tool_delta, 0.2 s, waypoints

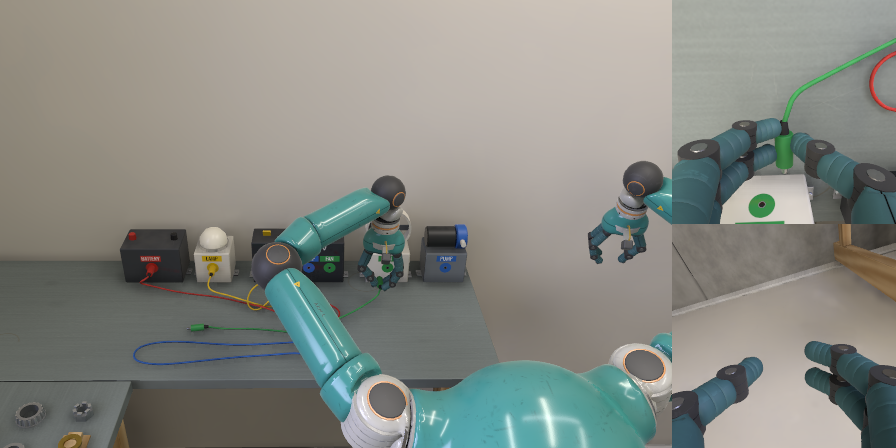R 624 768 1194, 6 95 29, -98 0 21, 32, tips 0 -25 145, 12 24 147, -12 24 146. L 111 839 1187, -2 100 6, -100 -2 6, 7, tips 0 13 145, 12 -10 146, -12 -12 146. Base. Camera 905, 1 50 86, 100 -1 0

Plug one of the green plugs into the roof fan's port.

R500501500499501500500t500499500i500501500m500500500 L468479512500507500493t500484493i500513495m500514494 B500500500
